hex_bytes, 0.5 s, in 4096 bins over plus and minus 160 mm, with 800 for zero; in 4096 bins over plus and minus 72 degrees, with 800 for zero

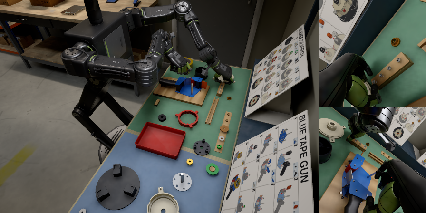R 63 679 932, -1 100 -2, 87 0 -50, 27, tips 16 18 107, 16 76 108, 6 43 74, -10 40 66, -21 39 59. L 312 776 952, 11 96 25, -91 0 41, 11, tips 18 -29 107, 17 -65 108, 6 -44 74, -10 -40 66, -22 -39 60. Base. Camera 799, -5 70 71, 100 7 0

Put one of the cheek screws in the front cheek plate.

800800800800800800B968008008008008008008008008008008008008008008007FF80080D800800800F657FE7BD8008068397FD800800800800800800800800800800800800
